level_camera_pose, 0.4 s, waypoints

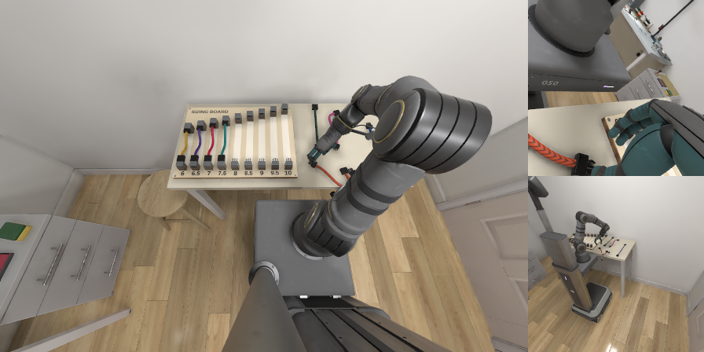R 197 543 322, -1 100 0, -86 0 -52, 36, tips 12 15 104, 18 64 105, 3 64 105. Base. Head 0 66. Camera 1415, 0 91 41, 100 0 0
R549636330499600500414500448036t500500500i500500500m500500500 B500500500 E500500

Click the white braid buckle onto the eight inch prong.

R584638323500600500411500454036m500501500
